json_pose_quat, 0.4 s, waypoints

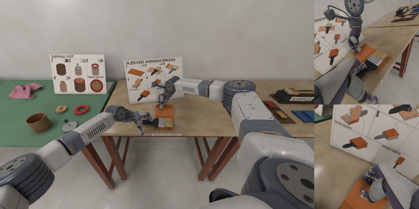R 670 -378 28, -13 32 -94, 89 -37 -25, 30, tips 15 24 125, 21 69 125, 4 69 125, -12 70 122, -28 72 109. L 554 -220 32, -23 -23 -95, -54 84 -7, 89, tips 15 4 124, 21 -99 126, 5 -101 125, -12 -100 120, -28 -99 105. Camera 120 -40 586, 66 -38 -64, -50 -87 0
{"right": {"position": [0.670, -0.378, 0.028], "rotation": [0.173, -0.828, -0.532, -0.035], "gripper": 0.030, "thumb": [0.015, 0.024, 0.125], "index": [0.021, 0.069, 0.125], "middle": [0.004, 0.069, 0.125], "ring": [-0.012, 0.070, 0.122], "little": [-0.028, 0.072, 0.109]}, "left": {"position": [0.554, -0.220, 0.032], "rotation": [0.145, 0.274, -0.948, 0.080], "gripper": 0.089, "thumb": [0.015, 0.004, 0.124], "index": [0.021, -0.099, 0.126], "middle": [0.005, -0.101, 0.125], "ring": [-0.012, -0.100, 0.120], "little": [-0.028, -0.099, 0.105]}}

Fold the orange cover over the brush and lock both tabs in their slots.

{"right": {"position": [0.670, -0.381, 0.025], "rotation": [0.179, -0.826, -0.534, -0.031], "gripper": 0.032, "thumb": [0.015, 0.021, 0.125], "index": [0.021, 0.072, 0.125], "middle": [0.004, 0.073, 0.126], "ring": [-0.012, 0.073, 0.122], "little": [-0.028, 0.075, 0.109]}, "left": {"position": [0.549, -0.219, 0.014], "rotation": [0.164, 0.273, -0.946, 0.052], "gripper": 0.086, "index": [0.021, -0.098, 0.126], "middle": [0.003, -0.094, 0.125], "ring": [-0.013, -0.095, 0.123], "little": [-0.028, -0.098, 0.105]}}
